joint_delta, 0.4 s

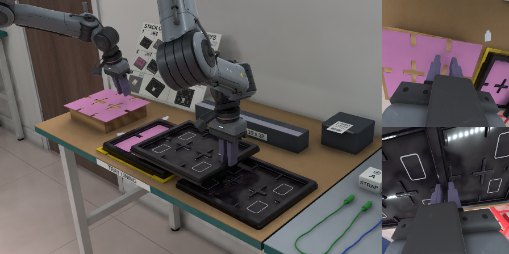R joints -36 34 -9 111 -44 -60 69, 164 -291 66, 0 0 -100, -2 -100 0, 15. L joints -27 40 -13 113 -38 -56 70, 268 300 102, 21 0 -98, 0 -100 0, 24. Torso joints 652. Base. Camera -727 -1087 732, 62 66 -42, 70 -71 -7

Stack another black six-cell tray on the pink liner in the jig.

R557459348510631410466485 L500500500500499501500500
